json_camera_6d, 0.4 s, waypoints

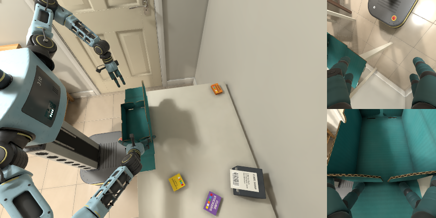R -139 175 860, -5 -23 97, 99 -14 2, 112, tips 18 -90 117, 19 93 114, -19 44 131, -19 -42 132. L -299 -187 1049, 22 72 66, -52 -48 70, 112, tips 18 66 131, 19 -66 131, -19 -66 131, -19 66 131. Base. Camera 1659, -6 -48 -88
{"right": {"position": [-0.139, 0.175, 0.860], "rotation": [-0.133, -0.964, -0.230, 0.990, -0.141, 0.016], "gripper": 0.112, "thumb": [0.018, -0.090, 0.117], "index": [0.019, 0.093, 0.114], "middle": [-0.019, 0.044, 0.131], "ring": [-0.019, -0.042, 0.132]}, "left": {"position": [-0.299, -0.187, 1.049], "rotation": [-0.822, 0.502, -0.270, -0.525, -0.483, 0.701], "gripper": 0.112, "thumb": [0.018, 0.066, 0.131], "index": [0.019, -0.066, 0.131], "middle": [-0.019, -0.066, 0.131], "ring": [-0.019, 0.066, 0.131]}, "base": [0.000, 0.000, 0.000]}

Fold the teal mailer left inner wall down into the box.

{"right": {"position": [-0.140, 0.178, 0.870], "rotation": [-0.136, -0.964, -0.229, 0.989, -0.144, 0.021], "gripper": 0.112, "thumb": [0.018, -0.089, 0.117], "index": [0.019, 0.088, 0.119], "middle": [-0.019, 0.050, 0.131], "ring": [-0.019, -0.044, 0.133]}, "left": {"position": [-0.284, -0.165, 1.133], "rotation": [-0.912, 0.382, -0.152, -0.350, -0.527, 0.775], "gripper": 0.112, "thumb": [0.018, 0.066, 0.131], "index": [0.019, -0.066, 0.131], "middle": [-0.019, -0.066, 0.131], "ring": [-0.019, 0.066, 0.131]}, "base": [0.000, 0.000, 0.000]}
